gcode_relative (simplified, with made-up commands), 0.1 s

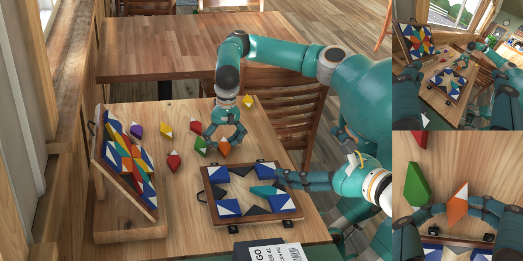R 476 -202 13, 0 0 -100, -100 -3 0, 36, tips 0 -28 130, 12 24 131, -12 25 131. L 490 251 298, 20 -96 -21, -90 -26 35, 126, tips 0 75 145, 12 -74 147, -12 -74 147. Base. Camera 925 829 801, -27 -79 -55, -95 32 1

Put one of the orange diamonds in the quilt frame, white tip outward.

T1 G91 G1 X-0.1 Y0.0 Z4.8 A0.0 B0.0 C0.0 S30.9
T1 M100 (thumb) 0.0 0.9 -0.4
T1 M100 (middle) 0.0 -0.5 -1.2
